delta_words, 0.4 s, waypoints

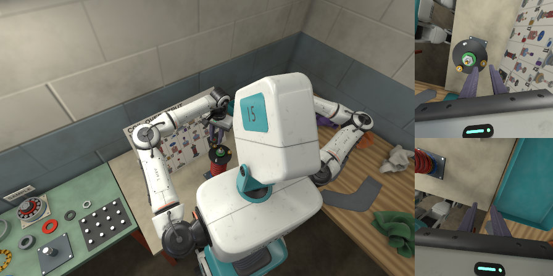R 335 828 676, 0 100 0, 70 0 71, 36. L 56 788 591, 0 100 0, -87 0 50, 29. Base. Camera 1856, 2 80 61, 100 -2 0

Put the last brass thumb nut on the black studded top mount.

R down 1 tipaway 0 L left 21 up 29 near 7 tipnear 1 ccw 10 B500500500
